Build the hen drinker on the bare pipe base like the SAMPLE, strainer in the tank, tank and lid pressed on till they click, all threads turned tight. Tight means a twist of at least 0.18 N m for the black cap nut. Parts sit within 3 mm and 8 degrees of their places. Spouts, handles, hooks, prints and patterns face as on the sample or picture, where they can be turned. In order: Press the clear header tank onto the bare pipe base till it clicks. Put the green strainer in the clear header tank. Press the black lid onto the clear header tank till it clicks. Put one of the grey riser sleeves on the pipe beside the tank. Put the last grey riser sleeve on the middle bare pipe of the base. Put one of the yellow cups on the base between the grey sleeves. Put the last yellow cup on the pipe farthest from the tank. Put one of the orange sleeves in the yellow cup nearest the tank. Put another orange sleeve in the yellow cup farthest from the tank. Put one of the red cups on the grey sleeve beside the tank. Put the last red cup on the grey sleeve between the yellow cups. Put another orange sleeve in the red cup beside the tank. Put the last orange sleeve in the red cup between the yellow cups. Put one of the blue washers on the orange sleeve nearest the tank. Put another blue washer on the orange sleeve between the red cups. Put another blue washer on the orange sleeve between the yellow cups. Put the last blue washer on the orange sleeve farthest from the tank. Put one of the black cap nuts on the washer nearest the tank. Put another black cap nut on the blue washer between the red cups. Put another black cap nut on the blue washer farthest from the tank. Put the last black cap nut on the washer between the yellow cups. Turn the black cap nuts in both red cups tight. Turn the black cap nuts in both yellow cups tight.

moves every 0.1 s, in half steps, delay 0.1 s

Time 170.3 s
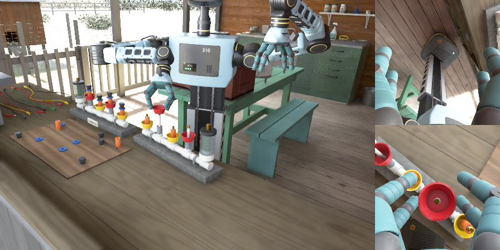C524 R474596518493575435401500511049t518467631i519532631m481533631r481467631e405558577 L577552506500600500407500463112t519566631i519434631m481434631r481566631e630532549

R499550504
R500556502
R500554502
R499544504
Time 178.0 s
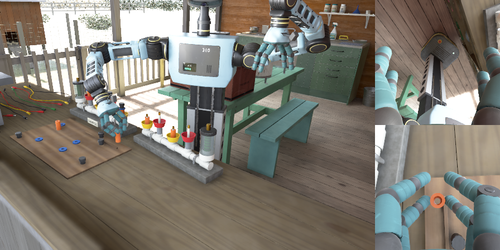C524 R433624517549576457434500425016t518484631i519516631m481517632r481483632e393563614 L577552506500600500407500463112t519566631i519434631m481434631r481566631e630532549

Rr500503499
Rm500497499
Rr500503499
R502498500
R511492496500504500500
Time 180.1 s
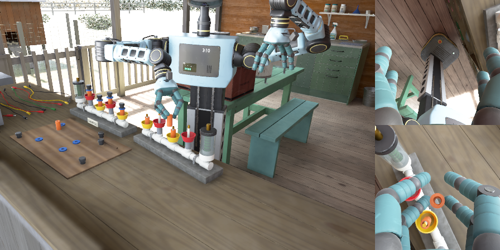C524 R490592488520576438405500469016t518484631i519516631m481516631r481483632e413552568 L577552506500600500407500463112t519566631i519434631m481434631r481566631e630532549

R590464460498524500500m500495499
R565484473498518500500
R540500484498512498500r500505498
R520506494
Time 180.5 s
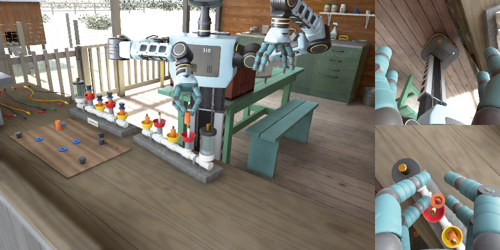C524 R504587482511576436401500483016t518484631i519516631m481517631r481484631e431548555 L577552506500600500407500463112t519566631i519434631m481434631r481566631e630532549

hold
hold
hold
Rm500494498
R500498502
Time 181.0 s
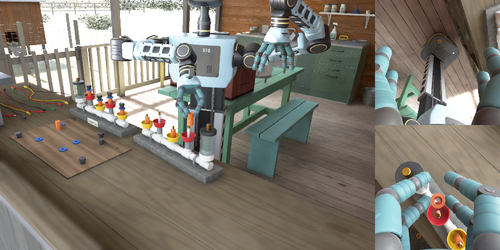C524 R506588481511576435401500484016t518484631i519516631m481517631r481484631e432549554 L577552506500600500407500462112t519566631i519434631m481434631r481566631e630532549

R499498504
R498500512
R496500522
R493502531
R491504535
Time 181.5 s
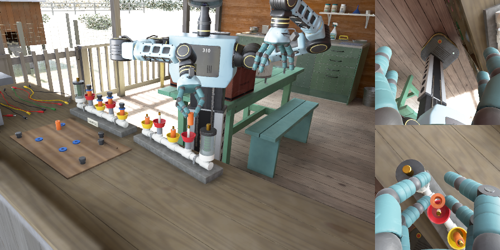C524 R505588483511575435401500484016t518484631i519516631m481516631r481484631e432549555 L577552506500600500407500462112t519566631i519434631m481434631r481566631e630532549

R493506533
R495510525m500494498
R496514518
R498518510
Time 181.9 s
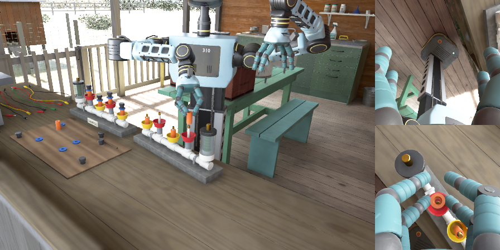C524 R505589487511575435401500484016t518484631i519516631m481516631r481484631e429549556 L577552506500600500407500463112t519566631i519434631m481434631r481566631e630532549

R499520506
R497522504m500493497r500506498
R497528504
R497536504
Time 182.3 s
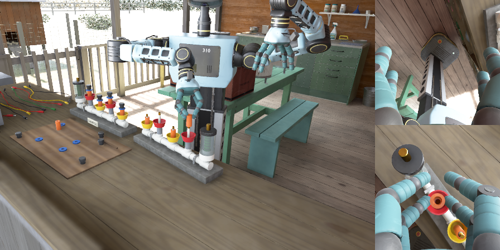C524 R504592488511575435401500484016t518484631i519516631m481516631r481484631e429550556 L577552506500600500407500462112t519566631i519434631m481434631r481566631e630532549

R499546504500500502500m500494498
R500552502
R499550504
R499540504
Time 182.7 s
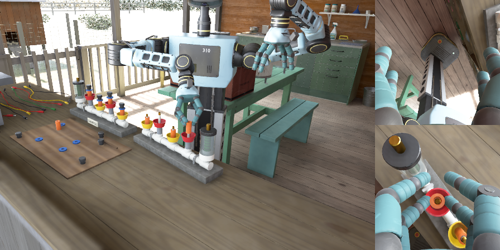C524 R504600488510576435401500484016t518484631i519516631m481516631r481483631e429553556 L577552506500600500407500463112t519566631i519434631m481434631r481566631e630532549

R499530504
R499524504
hold
R497508504
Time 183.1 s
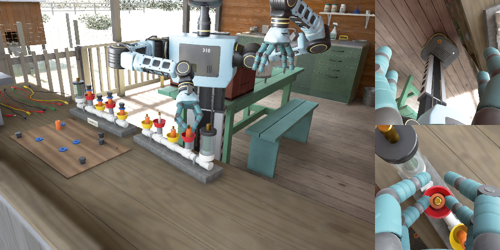C524 R504605488510576435401500484016t518484631i519516631m481516631r481483631e429556555 L577552506500600500407500463112t519566631i519434631m481434631r481566631e630532549

hold
Rr500507498
hold
R500500502
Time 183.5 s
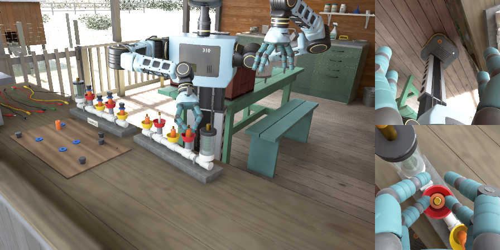C524 R504606488510576435401500484016t518484631i519516631m481516631r481484631e429557556 L577552506500600500407500463112t519566631i519434631m481434631r481566631e630532549

Rt500494500i500506500m500500499r500501498
Rt500482500i500518500m500515500r500486499
Rt500482500i500518500m500519500r500481499
Ri500514500m500519500r500481500
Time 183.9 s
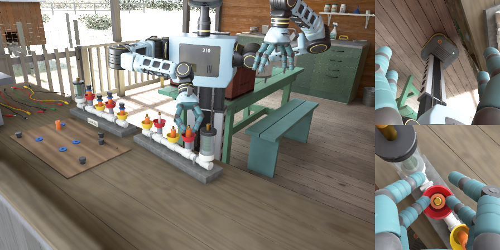C524 R504606488510576435401500484042t518470631i519529631m481526631r481475630e429557555 L577552506500600500407500463112t519566631i519434631m481434631r481566631e630532549

Rm500510500r500490501
Rm500504500
R497496504500502500500
R496486511500504500500
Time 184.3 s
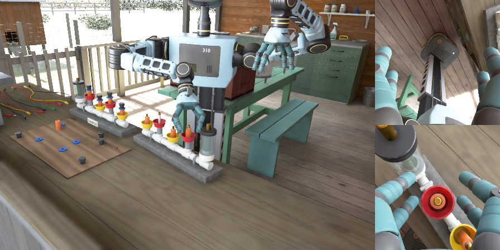C524 R504606488510576435401500484054t518465631i519535631m481535631r481465631e429557555 L577552506500600500407500463112t519566631i519434631m481434631r481566631e630532549

R492472521500506500500
R478454536500512500500
R457442550500518500500
R427444558500528500500
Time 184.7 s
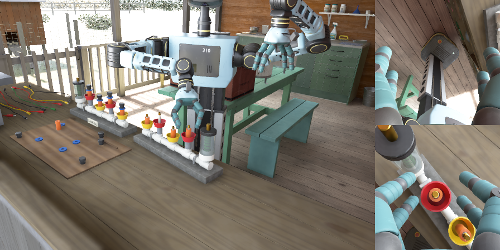C524 R502600492507576435401500490054t518465631i519535631m481535631r481464631e427554557 L577552506500600500407500463112t519566631i519434631m481434631r481566631e630532549

R397456562500534500500
R374476557500540500500
R361494551500544500500e423490566
R356510545500546500500
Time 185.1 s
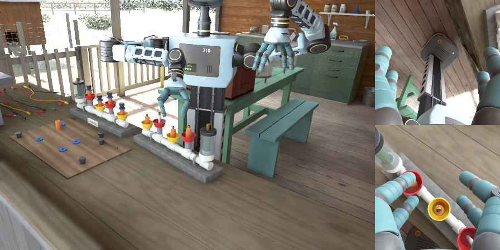C524 R487595500496575434400500506054t518465631i519535631m481535631r481464631e419552563 L577552506500600500407500463112t519566631i519434631m481434631r481566631e630532549

R355518541500546502500
R355524541502548502500
R355528541502548502500
R354528545502548500500
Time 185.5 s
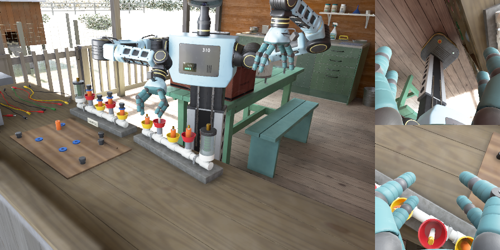C524 R464598506480575437405500530054t518465631i519535631m481535631r481464631e407552574 L577552506500600500407500462112t519566631i519434631m481434631r481566631e630532549

R355528547502546500500
R357528550500546500500
R358528552500546502500
R358530554500548502500
